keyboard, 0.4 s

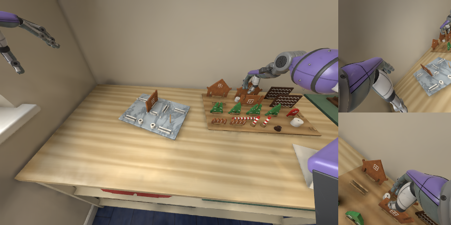R 419 383 554, -1 100 0, -4 0 100, 26, tips 15 26 125, 23 67 126, 7 67 126, -10 41 66. L -376 138 364, 11 97 24, -40 26 -88, 96, tips 15 12 123, 21 -106 124, 4 -106 125, -13 -107 122. Base. Camera 512, 0 71 70, 100 0 0

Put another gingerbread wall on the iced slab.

R> d45 f7 w1 e5
